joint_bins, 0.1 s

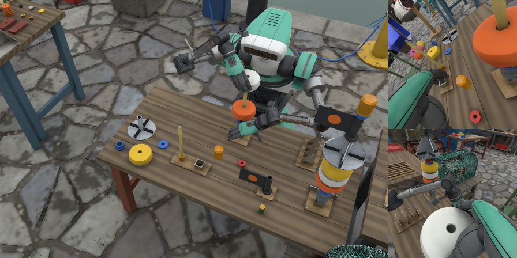R joints 121 34 -41 109 99 -92 60, 461 -3 408, -26 44 -86, 86 50 -1, 96, tips 15 -18 120, 21 110 122, 4 110 124, -13 105 122, -28 101 104. L joints 103 36 -54 91 95 -85 -28, 608 67 184, 0 1 -100, -18 98 1, 96, tips 15 25 116, 21 -118 116, 4 -119 118, -12 -119 114, -27 -113 96. Torso joints 31. Base. Camera 1692 352 1523, -58 -30 -76, -44 90 -2

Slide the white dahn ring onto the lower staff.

123 130 128 133 126 131 128 255 128 128 128 128 129 128 129 128 128 128 127 128 128 128 128 128 128 128 128 128 128 128 255 128 128 128 128 128 128 128 128 128 128 128 128 128 128 128 128 128 128 128
